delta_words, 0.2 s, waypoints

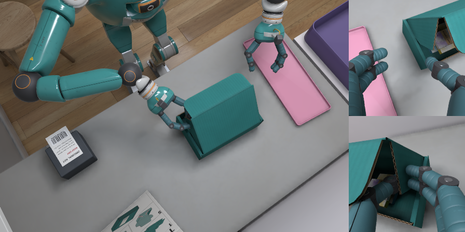R 54 993 283, 74 43 -51, -65 26 -72, 0, tips 0 -10 146, 12 7 146, -12 8 146. L 299 950 459, 0 77 -64, -100 -4 -5, 56, tips 0 37 146, 12 -36 146, -12 -37 147. Base. Camera 1948, 1 96 29, 100 -1 0

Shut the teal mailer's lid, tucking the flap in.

R down 1 tipaway 0t500511495i500498499m500494498 L left 5 up 28 near 13 tipaway 4 cw 14 tipright 1 open 1t500500500i500500500m500500500 B500500500
